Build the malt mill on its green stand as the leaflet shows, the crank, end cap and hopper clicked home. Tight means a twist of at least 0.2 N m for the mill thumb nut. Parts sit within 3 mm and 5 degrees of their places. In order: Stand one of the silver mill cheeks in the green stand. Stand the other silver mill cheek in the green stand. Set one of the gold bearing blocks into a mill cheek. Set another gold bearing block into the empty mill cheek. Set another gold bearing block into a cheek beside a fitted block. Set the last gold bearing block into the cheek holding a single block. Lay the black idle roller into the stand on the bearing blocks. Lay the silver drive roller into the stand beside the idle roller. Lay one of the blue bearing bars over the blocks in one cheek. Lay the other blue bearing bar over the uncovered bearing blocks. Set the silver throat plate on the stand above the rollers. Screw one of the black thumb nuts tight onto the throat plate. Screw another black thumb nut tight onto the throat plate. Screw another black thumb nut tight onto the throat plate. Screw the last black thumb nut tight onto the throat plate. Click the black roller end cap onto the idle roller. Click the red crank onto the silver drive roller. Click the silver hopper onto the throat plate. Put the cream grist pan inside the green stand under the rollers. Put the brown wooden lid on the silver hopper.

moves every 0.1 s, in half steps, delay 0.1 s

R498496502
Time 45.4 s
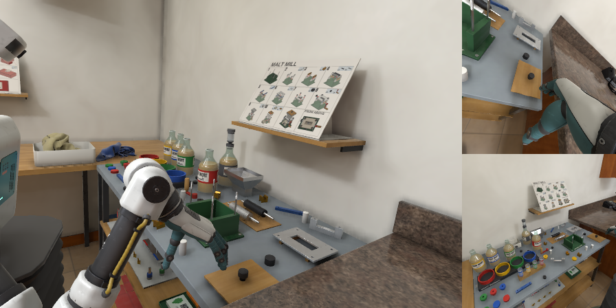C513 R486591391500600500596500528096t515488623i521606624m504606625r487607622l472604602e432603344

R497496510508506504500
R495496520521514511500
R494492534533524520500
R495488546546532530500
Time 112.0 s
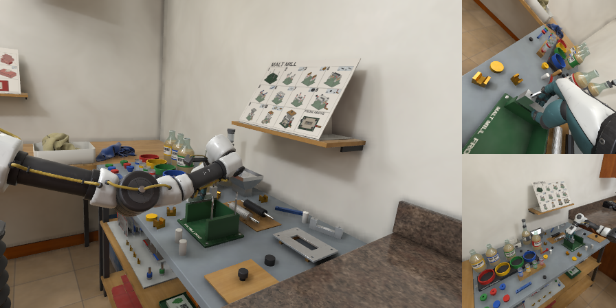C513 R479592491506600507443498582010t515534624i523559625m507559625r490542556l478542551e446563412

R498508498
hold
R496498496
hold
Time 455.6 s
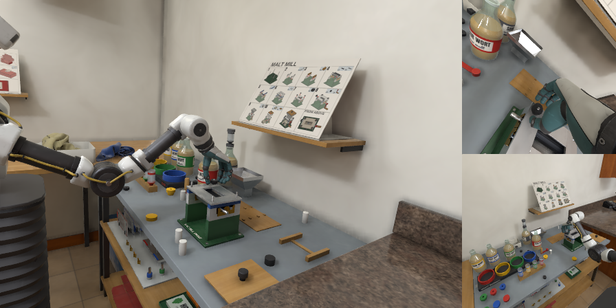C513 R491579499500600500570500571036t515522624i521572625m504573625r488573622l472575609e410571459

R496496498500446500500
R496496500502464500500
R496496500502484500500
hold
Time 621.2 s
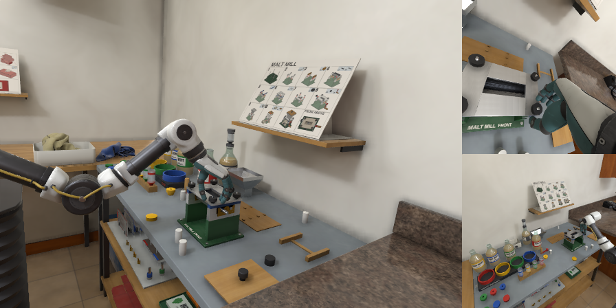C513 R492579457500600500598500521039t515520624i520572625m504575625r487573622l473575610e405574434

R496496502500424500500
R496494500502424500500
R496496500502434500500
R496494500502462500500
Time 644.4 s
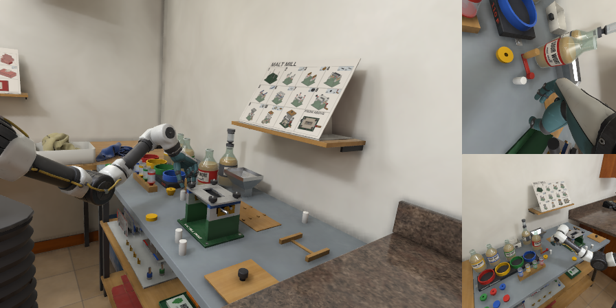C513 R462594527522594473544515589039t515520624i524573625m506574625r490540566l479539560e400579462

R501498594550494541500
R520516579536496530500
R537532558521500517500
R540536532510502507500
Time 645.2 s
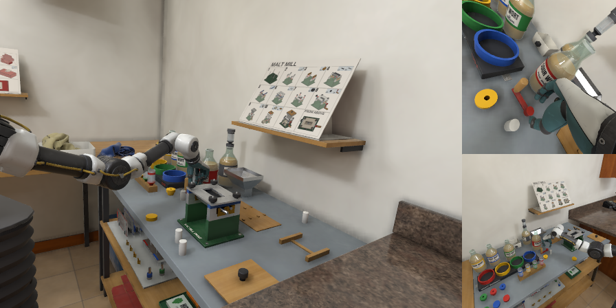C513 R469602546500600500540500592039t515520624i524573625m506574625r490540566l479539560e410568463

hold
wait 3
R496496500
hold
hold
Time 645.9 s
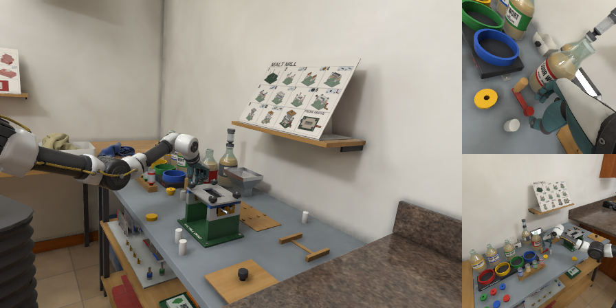C513 R469602546500600500540500592039t515520624i524573625m506574625r490540566l479539560e410568463

hold
R498516498500496498500
R500538498500494498500
R500550498500494500500
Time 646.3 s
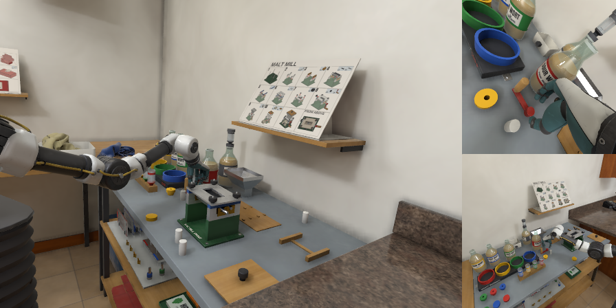C513 R469606546501600500538500593039t515520624i524573625m506574625r490540566l479539560e410568463

R500542498t500504500i500495500m500495500
R498524498
Rt500504500i500495500m500495500
Rt500504500i500495500m500495500
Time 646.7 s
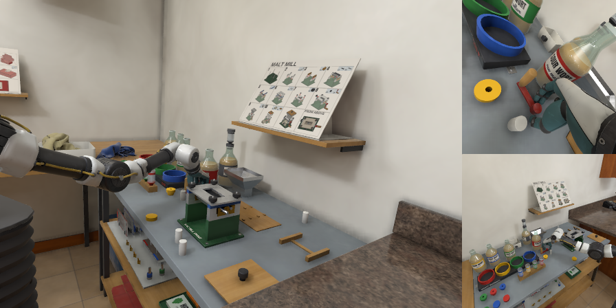C513 R469612546500600500537500593030t515523624i524568625m506569625r490540566l479539560e410569462

Ri500495500m500495500
Rt500504500i500495500m500495500
Rt500504500i500495500m500495500
Rt500504500i500495500m500495500
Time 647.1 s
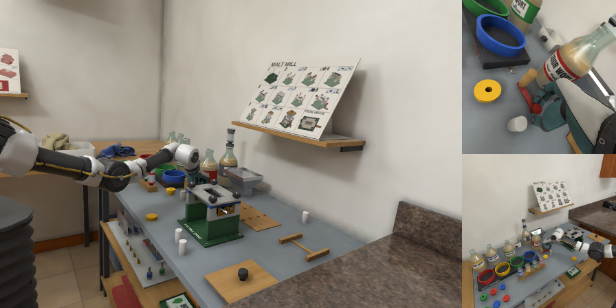C513 R469612547500600501537499593021t515527624i524564626m506563625r490540566l479539560e410569462

Rt500499500i500494500m500495500
Rt500501499i500498499m500499499
Rt500510498i499495498m500497498r500500499l500500499
Rt501519495i499494497m499495497r500500497l501500497
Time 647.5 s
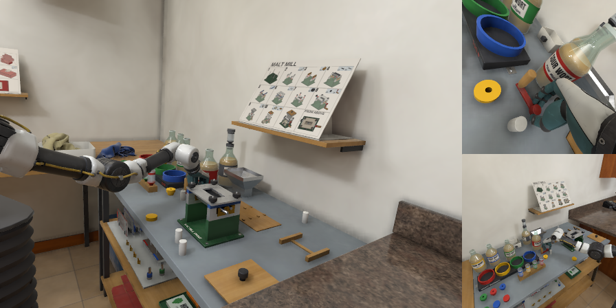C513 R469612547500600501537499593020t515526624i524561626m506561625r490540566l478539560e410569462

Rt502523494i498490497m499492497
R496494498t502520494r500500497
R496478498i498488496m500490496r500500497l501500497
R496462498m500489495
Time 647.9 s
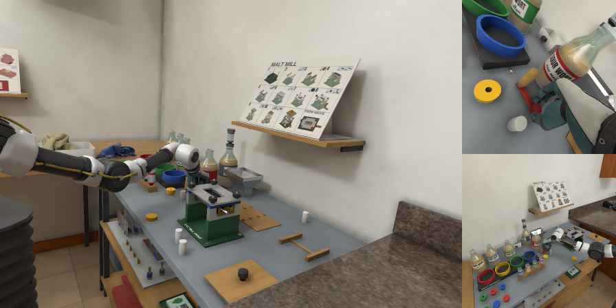C513 R469611546500600500537500593016t515531624i524562626m506561626r490540562l479539556e410569462

R498464498r500500497
R498480498r500500497l500500498
hold
hold
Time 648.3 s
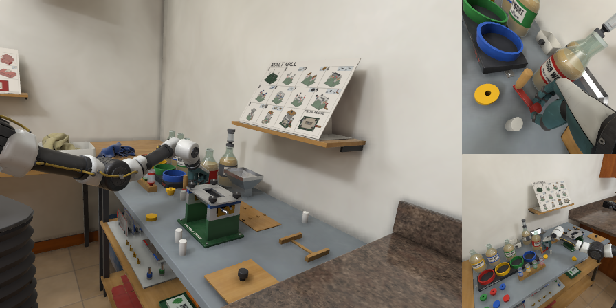C513 R469607546500600500537500593015t515531624i524561626m506561625r491540559l479539553e411568463

R488464493498498502500r499501498l500501498
R477434485498494504500
R469406476498492504500
R464404468496492504500
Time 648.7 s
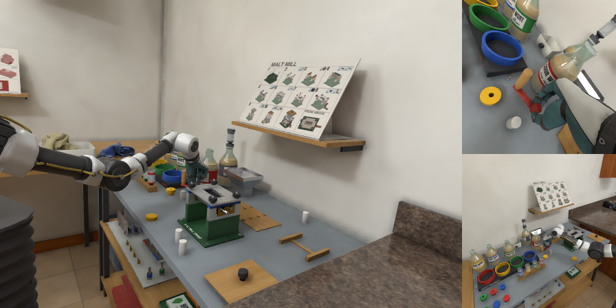C513 R466597544498600499534501594015t515531624i524561626m506561625r490541557l479540552e411569462

R466416468494492504500r500502499l500501499
R473436473
R483466483498496502500
hold
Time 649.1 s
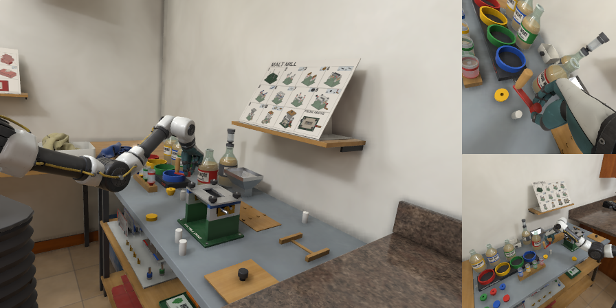C513 R461585539497600497530504595015t515531624i524561626m506561625r490542556l478541551e411569462

hold
hold
hold
R496478498
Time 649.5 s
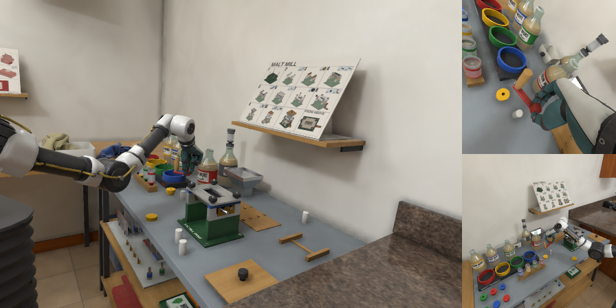C513 R461585539497600497530504595015t515531624i524561626m506561625r490543556l478541551e411569462

R496462500
R498454500
R496462498
R498474498
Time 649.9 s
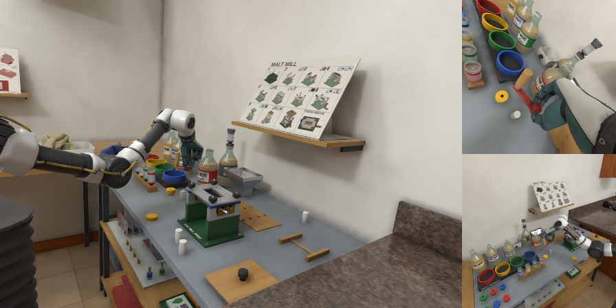C513 R461579539497600497530504595015t515531624i524561626m506561625r490543556l478541551e411566463

hold
hold
hold
R496496498 B500498502
B500493505
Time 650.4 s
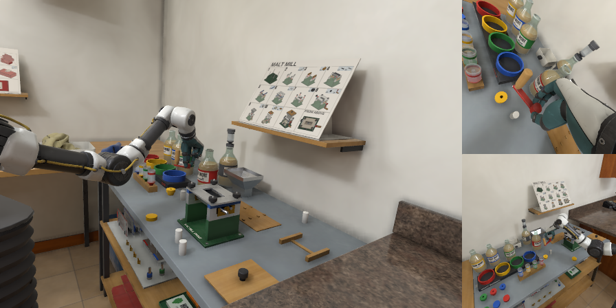C513 R461577539497600497530504595015t515531624i524561626m506561625r490543556l478541551e412565464

B500484508
B499475512
B499467516
B499461519
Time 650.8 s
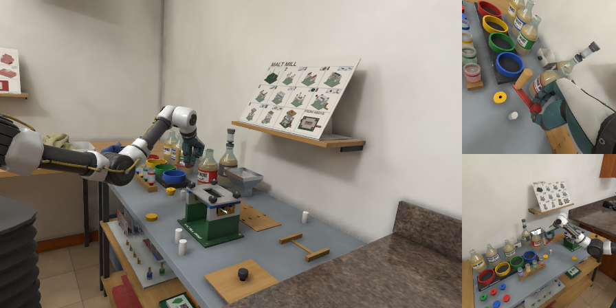C513 R464577540497600497527504596015t515531624i524561626m506561625r490543556l478541551e418565462

B500454523
B500450525
B500447527
Rt503517494 B499444528
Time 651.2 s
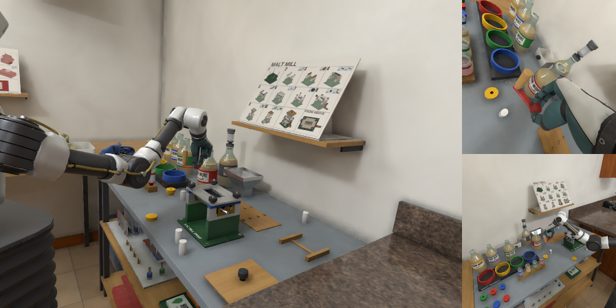C513 R473577540497600497520504598015t515531624i524561626m506561625r490543556l478541551e434565460

R496496498502500500500 B499444528
B499445527
B500446527
B500450525
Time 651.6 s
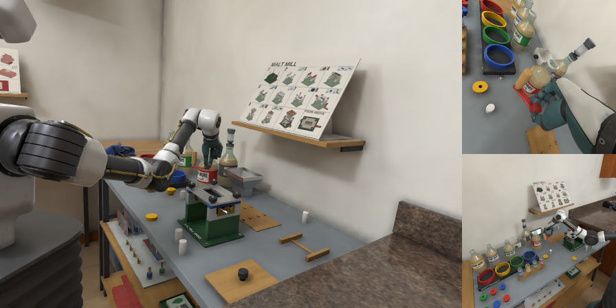C513 R483577541497600497512503599015t515531623i524561626m506561625r490543556l478541551e450565459

B500455522
R496494498 B499461519
B499468516
B499475513
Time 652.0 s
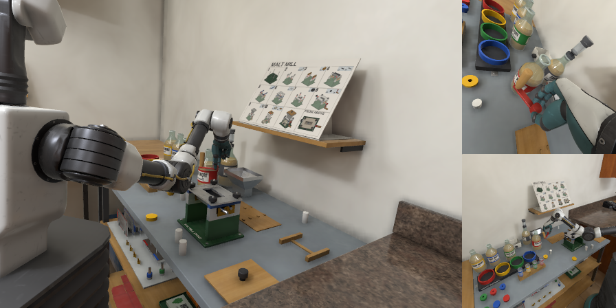C513 R492577543497600497506503600015t515531623i524561626m506561625r490543556l478541551e462565458

B500483508
B500493504
hold
hold
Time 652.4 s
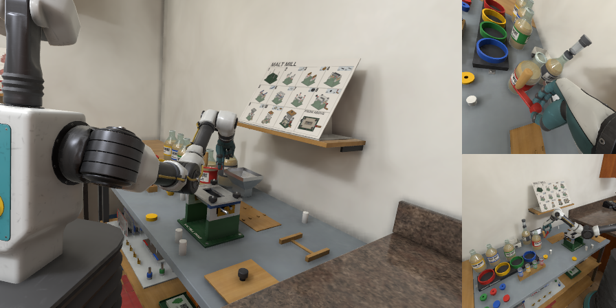C513 R494577544497600497504503600015t515531623i524561626m506561625r490543556l478541551e466565459

hold
hold
hold
hold
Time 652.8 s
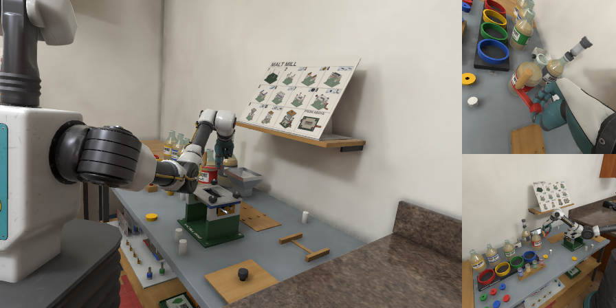C513 R493577544498600497504503600015t515531623i524561626m506561625r490543556l478541551e466565458

hold
hold
R498492498
R498482496e502484500
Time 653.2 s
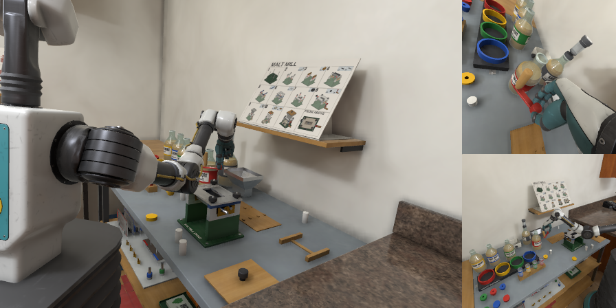C513 R494577544497600497504503600015t515531623i524561626m506561625r490543556l478541551e466565458

R498468496e502466496
R498450496502500500500e500446494
R498442496e500436494
R496434498e500430496
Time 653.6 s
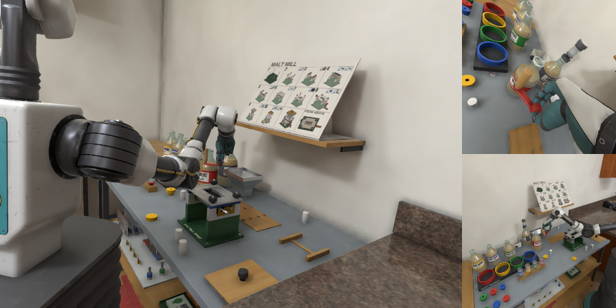C513 R494570544497600497504503600015t515531623i524561626m506561625r490543556l478541551e466557458

R496442498e500434498
R498450500e500438496
R498456498e500442494
R498450498e500440496
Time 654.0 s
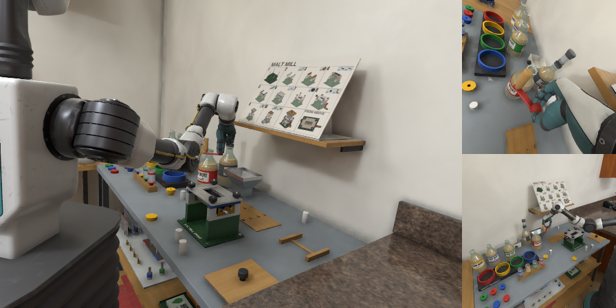C513 R494560544497600497504503600015t515531623i524561626m506561625r490543556l478541551e465544457

R496450498e500442496
R496452498e500442496
R496452498t503516495i497488495e500442496
R498452498e500440496
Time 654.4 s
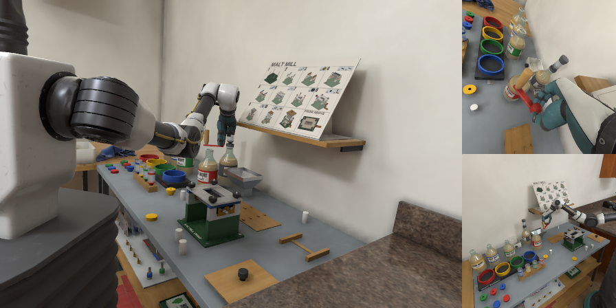C513 R494551544497600497504503600015t515531623i524561626m506561625r490543556l478541551e465533456

R498454498e500442496
R498462498500500500500e500448496
R498474498e500464496
Rt500518495i499489496m500492496
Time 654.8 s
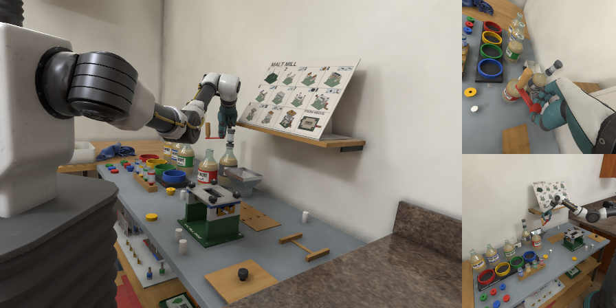C513 R494543544497600497504503600015t517530624i523560625m506559625r490543556l478541551e465525455

hold
hold
hold
hold
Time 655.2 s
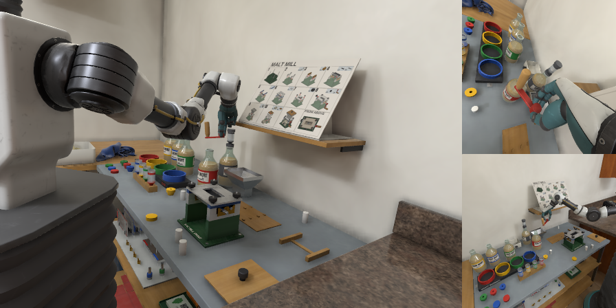C513 R494543544497600497504503600015t516530624i524560625m506559624r490543556l478541551e465524455

R501518488497510512500
R509548477493520526500
R522582463488530541500
R529594452487538549500
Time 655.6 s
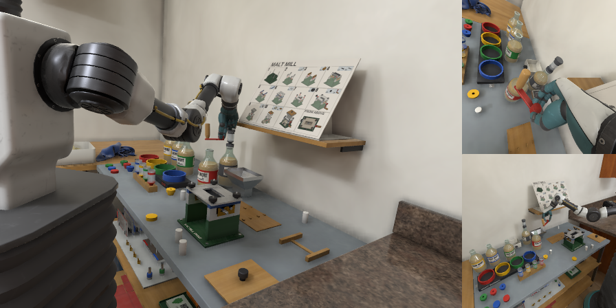C513 R495549542486599495512507599015t516530624i524560625m506559624r490543556l478541551e468528452

R535602442483544553500
R536598434483546553500
R538590428481548553500
R538584422479548553500t499518494m500492497
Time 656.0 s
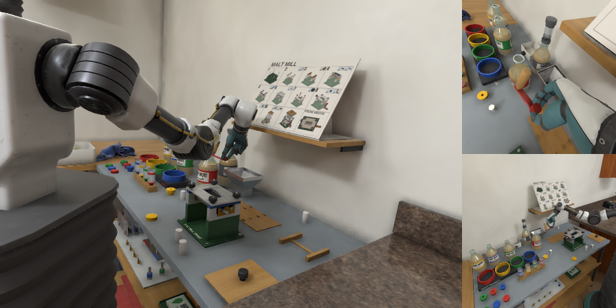C513 R501569530450587494534526590015t516530624i524560625m506559624r490543556l478541551e479540441

R538576418477548551500
R539570414475548549500
R539562412473548550500
R539554410471548548500
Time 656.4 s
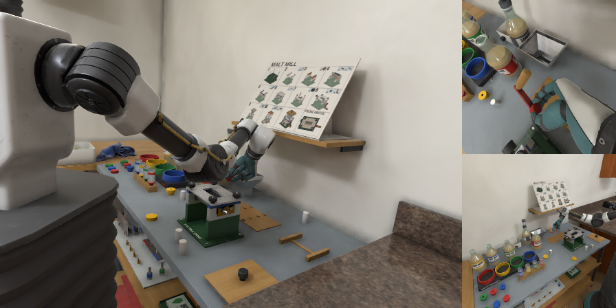C513 R506583517426567501546550573015t515530624i525560625m507560625r490543556l478541551e487547430

R537542408470548546500
R535536404468548546500
R535528404466546546500
R531522404464546544500
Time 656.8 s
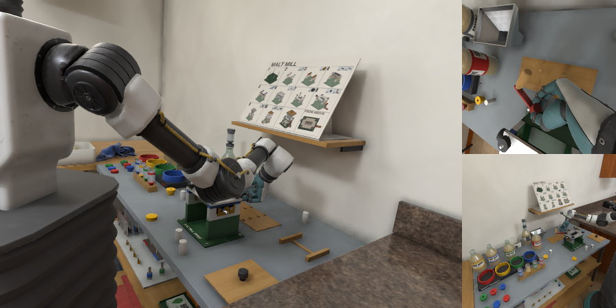C513 R513592499411542518545577544015t515530624i525560625m507560625r490543556l478541551e497552413

R529514404462546544500
R525508406460544542500
R521500409458542544500
R513496413456540544500
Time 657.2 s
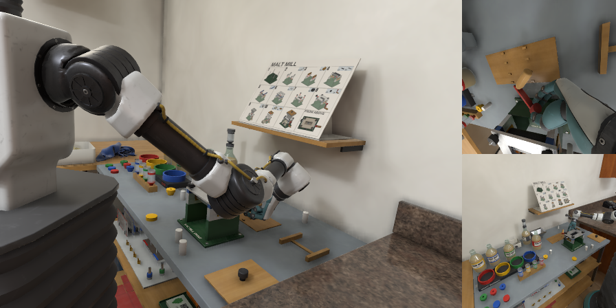C513 R520595480411520541524597505015t515530624i525560625m507560625r490543556l478541551e507549391

R502492420456538544500
R492490426456536544500
R482488431454532547500
R476488435452530547500
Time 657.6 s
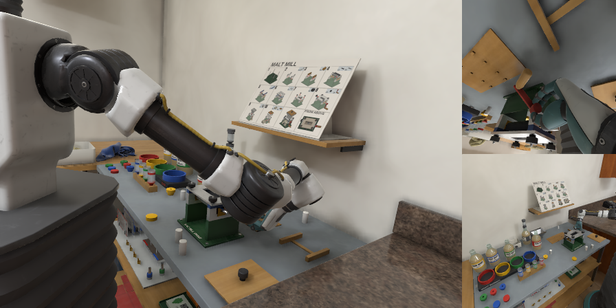C513 R521594465420509560491596474015t515530624i525560625m507560625r490543556l478541551e513542378

R469486440450528547500
R465484442450526547500
R461482446450522547500
R459482450450518545500
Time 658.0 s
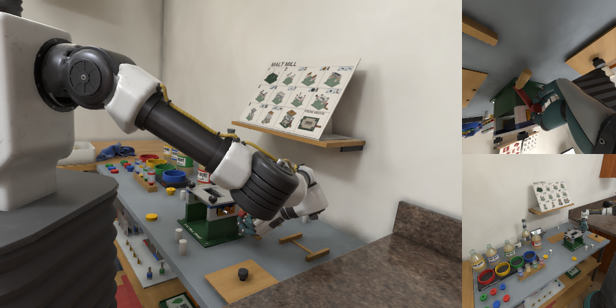C513 R516592455430507571460578452015t515530624i525560625m507560625r490543556l478541551e516537371

R460482460456514540500t502518494
R464484470464510534500
R471488486477506523500
R476492499489502513500
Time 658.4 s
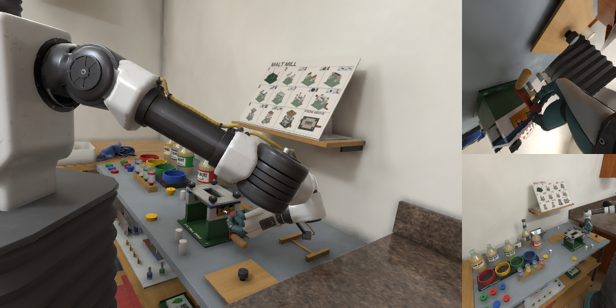C513 R509589447436510576434544439015t516530624i525560625m507560625r490543556l478541551e517532366

R484494505
hold
R496496500500500500500
R498498500
